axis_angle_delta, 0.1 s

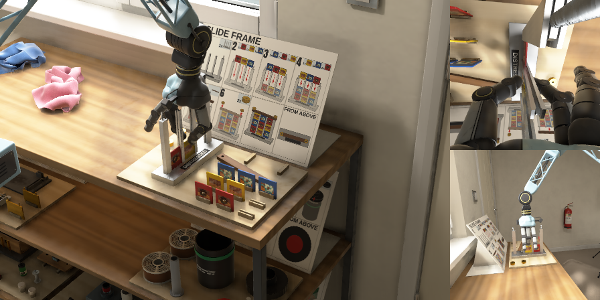R 598 -273 97, 1 9 -100, 10 99 9, 8, tips 0 -16 175, 30 102 173, 0 15 177, -30 98 174. Camera -780 -1180 1075, 73 42 -53, 48 -88 -3

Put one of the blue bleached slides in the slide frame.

position: 0.0 0.0 0.0; gripper: 1.4; thumb: 0.0 -0.3 0.0; index: 0.0 1.5 -1.0; middle: 0.0 0.3 0.1; ring: 0.0 2.0 -1.2
